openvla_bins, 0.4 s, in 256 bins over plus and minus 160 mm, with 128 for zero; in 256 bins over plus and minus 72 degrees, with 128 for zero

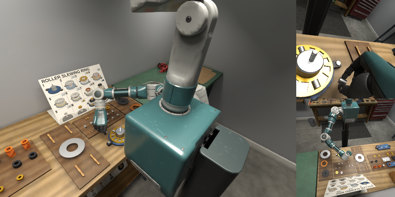R -255 196 909, -3 83 55, 15 55 -82, 2, tips 15 34 124, 16 60 126, 7 43 68, -10 41 60, -21 41 55. Base. Camera 757, 11 -82 -57

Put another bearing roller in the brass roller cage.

155 133 123 132 102 115 0 128 128 128 128 128 128 128 128 128 128 128 128 128 128 128 128 128 128
